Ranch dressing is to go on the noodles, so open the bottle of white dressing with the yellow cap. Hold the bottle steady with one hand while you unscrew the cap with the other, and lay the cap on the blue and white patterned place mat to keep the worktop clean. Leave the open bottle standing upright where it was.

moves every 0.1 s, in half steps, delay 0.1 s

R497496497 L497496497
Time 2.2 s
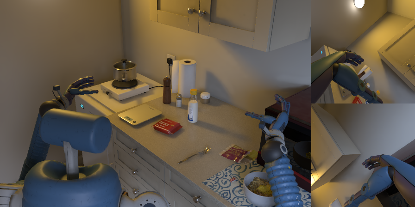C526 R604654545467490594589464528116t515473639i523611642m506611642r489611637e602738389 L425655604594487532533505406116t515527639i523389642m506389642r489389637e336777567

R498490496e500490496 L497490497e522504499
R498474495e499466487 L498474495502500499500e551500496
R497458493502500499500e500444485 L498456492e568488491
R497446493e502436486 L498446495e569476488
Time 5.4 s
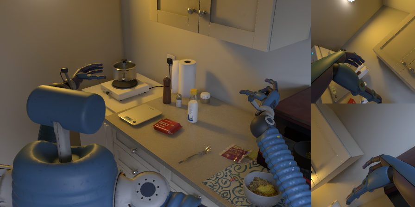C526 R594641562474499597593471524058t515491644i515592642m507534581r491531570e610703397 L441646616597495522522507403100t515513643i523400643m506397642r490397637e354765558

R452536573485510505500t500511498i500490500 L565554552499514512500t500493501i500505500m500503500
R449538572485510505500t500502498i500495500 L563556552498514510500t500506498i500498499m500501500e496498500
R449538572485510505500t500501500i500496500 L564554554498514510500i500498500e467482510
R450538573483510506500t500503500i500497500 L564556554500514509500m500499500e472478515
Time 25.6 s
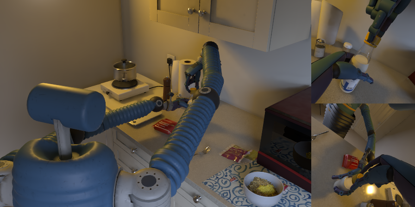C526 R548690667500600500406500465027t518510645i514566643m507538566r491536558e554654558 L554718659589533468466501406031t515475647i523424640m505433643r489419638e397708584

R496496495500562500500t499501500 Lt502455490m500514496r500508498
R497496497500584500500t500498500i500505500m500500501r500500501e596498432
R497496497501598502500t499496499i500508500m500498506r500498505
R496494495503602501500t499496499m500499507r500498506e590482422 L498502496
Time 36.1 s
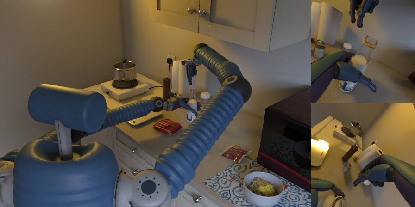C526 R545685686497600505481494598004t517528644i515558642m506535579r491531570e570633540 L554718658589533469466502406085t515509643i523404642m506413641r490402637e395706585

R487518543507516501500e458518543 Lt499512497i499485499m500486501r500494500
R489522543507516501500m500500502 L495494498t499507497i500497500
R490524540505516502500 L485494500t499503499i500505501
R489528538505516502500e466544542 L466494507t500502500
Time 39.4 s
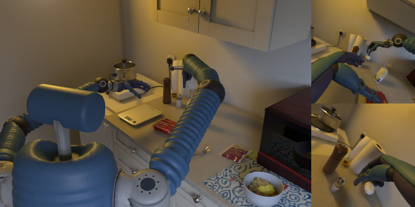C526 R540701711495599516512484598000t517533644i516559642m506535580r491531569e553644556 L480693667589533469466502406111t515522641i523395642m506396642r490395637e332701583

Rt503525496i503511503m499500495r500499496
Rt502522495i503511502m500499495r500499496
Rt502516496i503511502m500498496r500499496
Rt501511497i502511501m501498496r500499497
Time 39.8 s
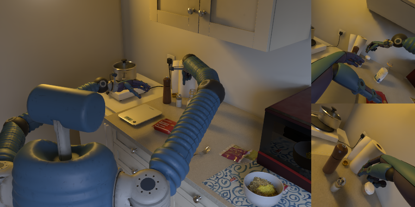C526 R540701711495599516512484598000t521563639i520575645m505534573r491530562e553644556 L480693667589533469466502406111t515522641i523395642m506396642r490395637e332701583

Rt501507498i501511501m500498497
Ri501511501m500498496
Ri501511500m500498497
Rt500501500i501511500
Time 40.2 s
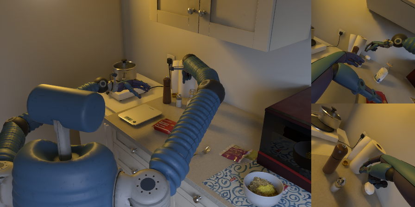C526 R540701711495599516512484598000t522570637i521590646m505531568r491529561e553644556 L480693667589533469466502406111t515522641i523395642m506396642r490395637e332701583

Ri501511499
Ri501510499
Rt501502499i501508498
Ri500507498
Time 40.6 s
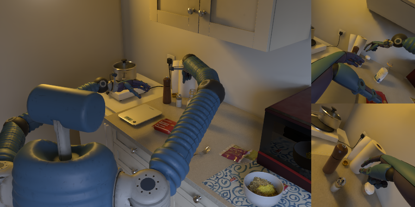C526 R540701711495599516512484598000t522573636i523604644m505531568r491529561e553644556 L480693667589533469466502406111t515522641i523395642m506396642r490395637e332701583

Ri500507498
R497494497i500506498
hold
R497496497i500501499
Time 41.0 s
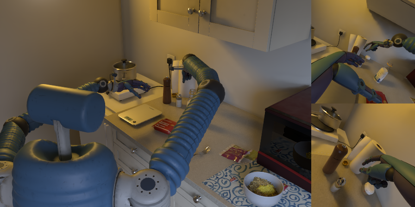C526 R540701711495599516512484598000t523574636i523611642m505531568r491529561e553644556 L480693667589533469466502406111t515522641i523395642m506396642r490395637e332701583

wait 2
Rt498489505i501491502
Ri501490502
Rt498491503i500492501
Rt499495501i500495500
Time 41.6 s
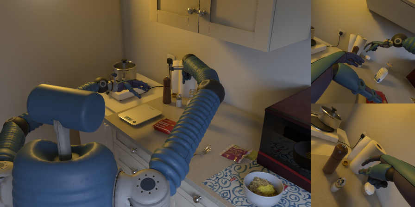C526 R540701711495599516512484598000t521564640i524601644m505530568r491529561e553644556 L480693667589533469466502406111t515522641i523395642m506396642r490395637e332701583

Rt500499500i500496499
Rt500503499i500496499
Ri500496499
Rt500503499i500496499
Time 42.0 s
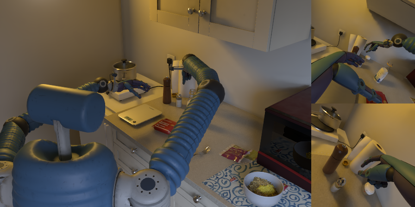C526 R540701711495599516512484598000t522565639i523596643m505530568r491529561e553644556 L480693667589533469466502406111t515522641i523395642m506396642r490395637e332701583

Rt500501500
hold
Rt499498501
Rt499495501
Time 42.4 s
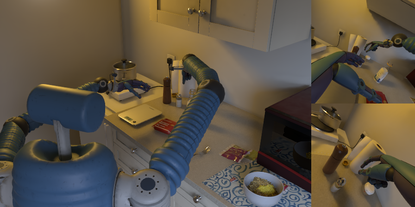C526 R540701711495599516512484598000t521565640i523593642m505531568r491529561e553644556 L480693667589533469466502406111t515522641i523395642m506396642r490395637e332701583

R496496500t499498500
R491500509t500502499
R483506521502502499500t500502500
R476514535506502499500t500502500
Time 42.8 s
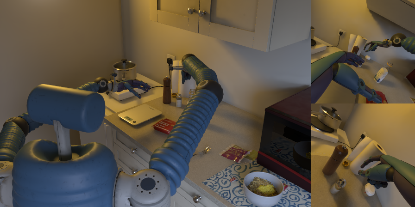C526 R538703715495598517512484598000t521566640i523593642m505531568r491529561e550646558 L480693667589533469466502406111t515522641i523395642m506396642r490395637e332701583

R467516544508500498500
R463518545509500500500t499497501
R464522543509502500500
R471530537509502500500t500499500
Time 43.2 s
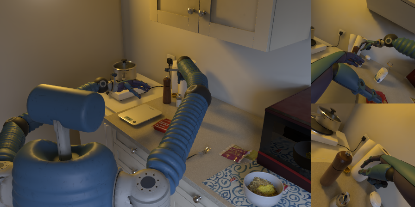C526 R531708726495597523513478597000t521565640i523593642m505530568r491529561e538656566 L480693667589533469466502406111t515522641i523395642m506396642r490395637e332701583

R474540530510500498500t500502499
R480550520510500498500
R486554513509500500500t500502499e458556519
R492556506507502501500 L501496497
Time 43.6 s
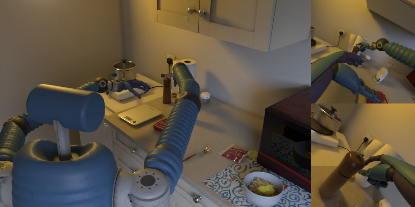C526 R527719731495596528513473595000t522568638i523593642m505530568r491529561e531665570 L479693667589533469466502406111t515522641i523395642m506396642r490395637e332701583

R493552503t500502499
R495548498502500499500
R498538496t500502499
R499524494
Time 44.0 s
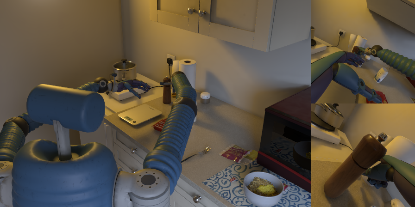C526 R527730733495595529513472595000t522570637i523593642m505530568r491529561e528673572 L480693667589533469466502406111t515522641i523395642m506396642r490395637e332701583

R497514493t500502499
hold
Rt500502499 L498496496
Rt500501500
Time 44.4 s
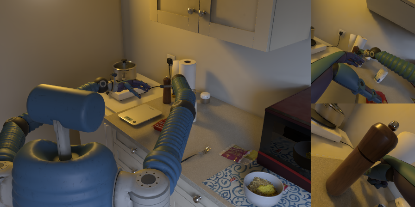C526 R527732733495595529513471595000t522572636i523593642m505530568r491529561e527675572 L480693667589533469466502406111t515522641i523395642m506396642r490395637e332701583

Rt500501500
Rt500499501i500505500
Rt499496502
Rt499494503i500504500
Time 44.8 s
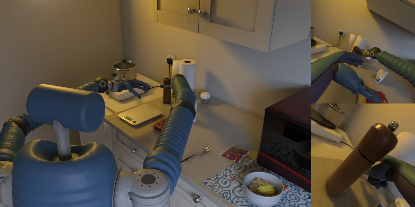C526 R527732733495595529513471595000t522570638i523597642m505531568r491529561e527675572 L480693667589533469466502406111t515522641i523395642m506396642r490395637e332701583

Rt499493502i500503500
Rt499494502
Rt499498501
Rt500502499
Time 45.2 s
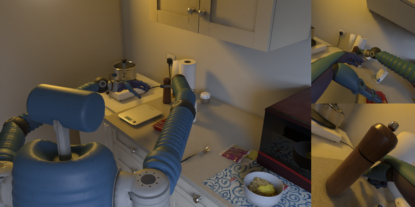C526 R527732733495595529513471595000t522568638i523600642m505530568r491529561e527675572 L480693667589533469466502406111t515522641i523395642m506396642r490395637e332701583

Rt500502499
hold
Rt500502499
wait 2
Rt500502499
hold
R499494487
R498496486t500502499
R499494487
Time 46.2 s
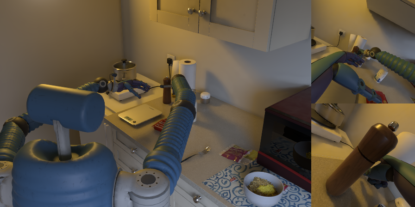C526 R527732733495595529513471595000t522571637i523600642m505530568r491529561e528673571 L480693667589533469466502406111t515522641i523395642m506396642r490395637e332701583

hold
Rt500502500
R498496492
R497500488t499497501
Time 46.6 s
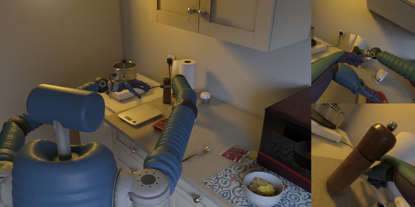C526 R527732732495595529513471595000t523573636i523600642m505531568r491529561e529673571 L480693667589533469466502406111t515522641i523395642m506396642r490395637e332701583

R497508484t498491503
R498512486t499495502
R498512490t500502499
R496510491t500502500
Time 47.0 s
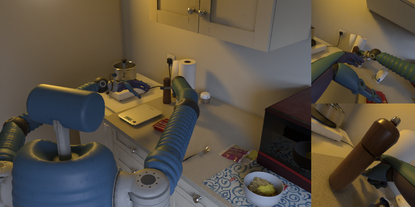C526 R527735731495595530513471595000t522569638i523600642m505530568r491529561e531673571 L480693667589533469466502406111t515522641i523395642m506396642r490395637e332701583

R498508492t500502499
R498502492t500499500
Rt499496501
Rt500500501
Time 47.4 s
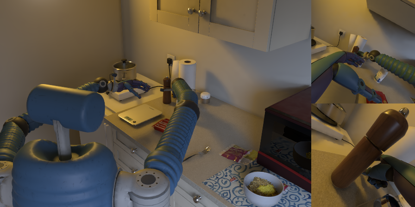C526 R527737731495595529513471595000t522570637i523600642m505531568r491529561e531674571 L480693667589533469466502406111t515522641i523395642m506396642r490395637e332701583

Rt500502500
R497496493t500502500i499493501
Rt499496502i501493501
Rt499493503i503493501
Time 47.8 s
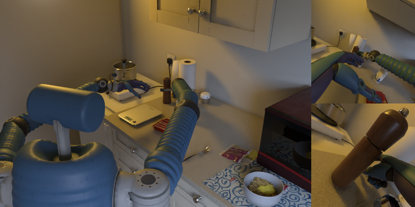C526 R527737731495595529513471595000t522570638i523594643m505531568r491529561e531674571 L480693667589533469466502406111t515522641i523395642m506396642r490395637e332701583

Rt499495502i502493500
Rt499496501i500493500
Rt500499500i499493500
Rt500502500i499493500
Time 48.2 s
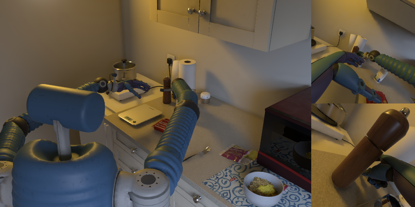C526 R527737731495595529513471595000t521565640i525586643m505530568r491529561e531674571 L480693667589533469466502406111t515522641i523395642m506396642r490395637e332701583

Ri499493500
Rt500502500i499494500
Ri499493499
Ri500493499
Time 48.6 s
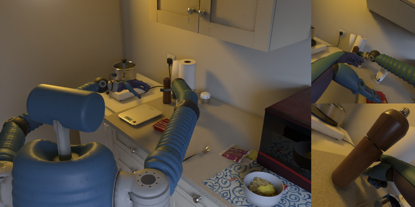C526 R527737731495595529513471595000t521566639i524579643m505531568r491529561e531674571 L480693667589533469466502406111t515522641i523395642m506396642r490395637e332701583

Rt500501499
hold
Rt500499499
Rt499494501
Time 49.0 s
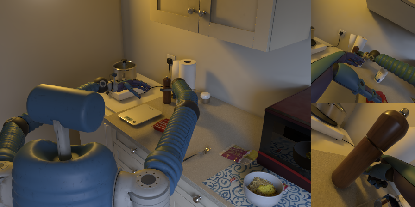C526 R527737731495595530513471595000t521564639i525577643m505531568r491529561e531674571 L480693667589533469466502406111t515522641i523395642m506396642r490395637e332701583

hold
Rt499492503
R499498494t499493503
Rt499491503
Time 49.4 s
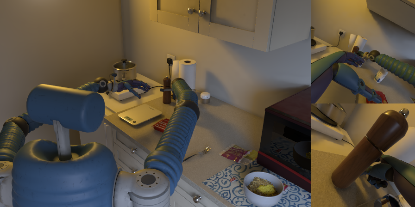C526 R527737731495595530513471595000t521560641i524574642m505531568r491529561e531674571 L480693667589533469466502406111t515522641i523395642m506396642r490395637e332701583

Rt498490503i500498500
Rt498491502i500497499
Ri500496499
Rt498494501i499496499
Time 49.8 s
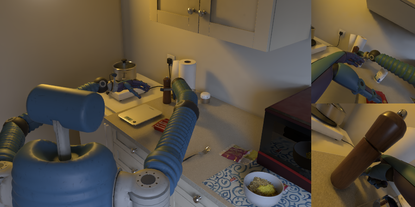C526 R527737732495595530513471595000t521558641i524572642m505531568r491529561e530674571 L479693667589533469466502406111t515522641i523395642m506396642r490395637e332701583

Rt499495500
R498500490t499496500
R498490492
R498476492t499495502
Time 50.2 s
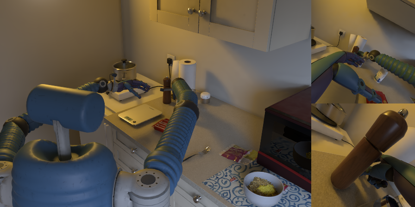C526 R527736731495595530513471595000t520555641i524570642m505531568r491529561e531674571 L480693667589533469466502406111t515522641i523395642m506396642r490395637e332701583

R499454494t499494502i500498500
R499432494t499499501i500498500
R500424491t500503500e479480507
R504424489t501504499e482478504
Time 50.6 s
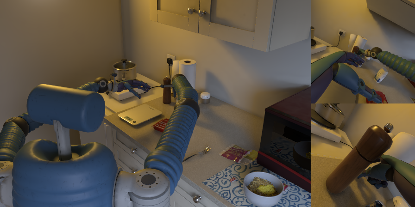C526 R527727732495595530513471595000t519552643i523568641m505531568r491529561e531668570 L480693667589533469466502406111t515522641i523395642m506396642r490395637e332701583

R505426487t501504498i500498499
R509432481t501504498i500497499
R515432475t501506498
R517434470
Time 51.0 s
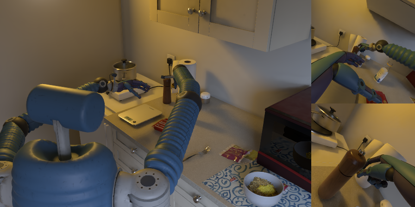C526 R529713730495595530513471595000t520555641i524568641m505531568r491529561e536658567 L479693667589533469466502406111t515522641i523395642m506396642r490395637e332701583

R514448474i499497499
R511464480t500504499
R503484488
R499490494
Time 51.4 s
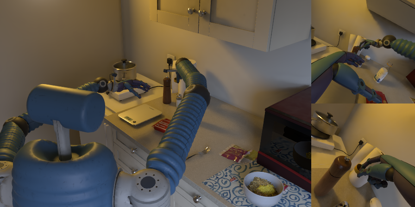C526 R532704726495595530513471595000t520556641i523568641m505531568r491529561e541652564 L480693667589533469466502406111t515522641i523395642m506396642r490395637e332701583

hold
hold
hold
hold
hold
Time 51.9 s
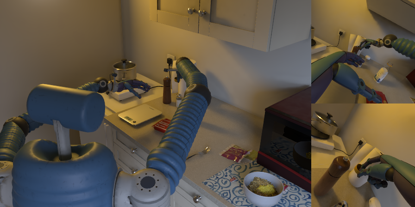C526 R532704726495595530513471595000t519556641i523568641m505531568r491529561e541652564 L480693667589533469466502406111t515522641i523395642m506396642r490395637e332701583

R497494497
hold
hold
hold
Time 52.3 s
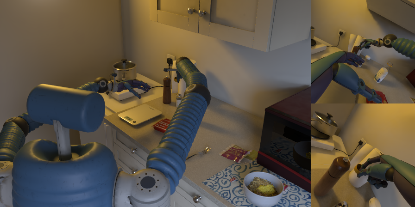C526 R532703726495595529513471595000t519556641i523568641m505531568r491529561e541652564 L480693667589533469466502406111t515522641i523395642m506396642r490395637e332701583

hold
Re490532511
Re495540509
Re497548512
Re496546511 Le512508501
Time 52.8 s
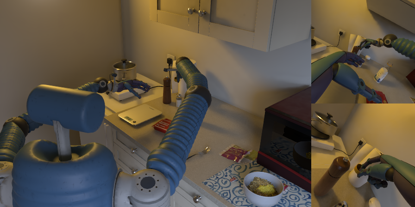C526 R532703726495595529513471595000t519556641i523568641m505531568r491529561e543656564 L480693667589533469466502406111t515522641i523395642m506396642r490395637e332700583

Re493552510
Re490544511
Re486542513
Re484546514
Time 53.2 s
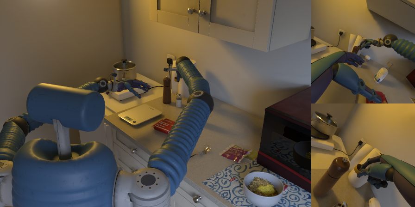C526 R532703726495595529513471595000t519556641i523568641m505531568r491529561e545663564 L480693667589533469466502406111t515522641i523395642m506396642r490395637e332701583

Re483544512
hold
hold
hold
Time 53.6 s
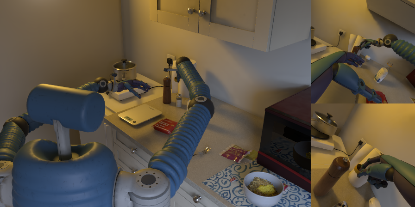C526 R532704726495595529513471595000t519556641i523568641m505531568r491529561e546667565 L480693667589533469466502406111t515522641i523395642m506396642r490395637e332701583

hold
hold
R501484482
R506470464
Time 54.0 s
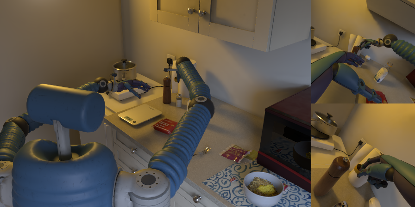C526 R532703725495595529513471595000t519556641i523568641m505531568r491529561e547666564 L480693667589533469466502406111t515522641i523395642m506396642r490395637e332701583

R516450438
R517438417 L500494496
R520432405498504501500
R519438401498508501500
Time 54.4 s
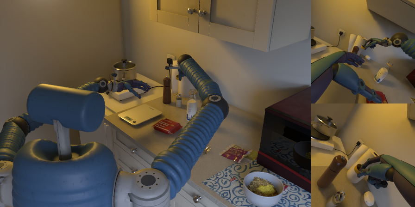C526 R536691709496595530514471595000t519556641i523568641m505531568r491529561e567659551 L480693667589533469466502406111t515522641i523395642m506396642r490395637e332701583

R516446400496512502500
R515452399495516502500e559470442 L497498499
R514458397495518502500e555472442
R515462394495518502500e552478441
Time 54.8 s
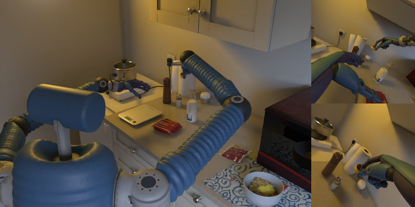C526 R539683691498596529524472593000t519556641i523568641m505531568r491529561e583653536 L480693667589533469466502406111t515522641i523395642m506396642r490395637e332701583

R516470391495518502500 L497494497
R516476391495518502500
R516484391495518502500e544496442
R518488391495520502500e541494442
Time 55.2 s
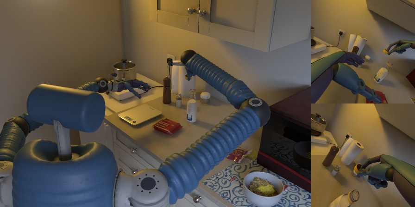C526 R544678667500596528537475590000t519556641i523568641m505531568r491529561e595650521 L480693667589533469466502406111t515522641i523395642m506396642r490395637e332701583

R517492389492520502500e538496443
R517496389492518502500e537500441
R520504390495518502500
R523506391495520502500
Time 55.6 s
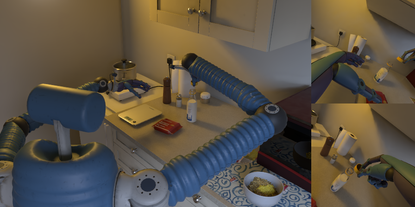C526 R549677641502597525551478583000t519556641i523568641m505531568r491529561e604651506 L480693667589533469466502406111t515522641i523395642m506396642r490395637e332701583

R521510392494520501500 L499496498
R519514392494520501500e530512440
R521516392494520501500e527510439
R522518393493520503500
